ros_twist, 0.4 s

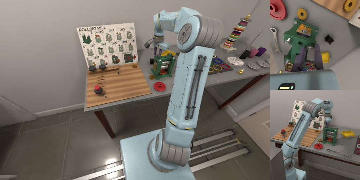R 603 -134 162, 1 0 -100, 82 57 1, 25. Base. Camera 14 166 557, 61 -16 -78, -25 -97 0

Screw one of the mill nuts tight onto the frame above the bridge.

twist: {linear: {x: -0.022, y: 0.012, z: 0.000}, angular: {x: 0.00, y: -0.01, z: 2.04}}
gripper: {position: 0.025}
cmd_vel: {linear: {x: 0.000, y: 0.000}, angular: {z: 0.000}}
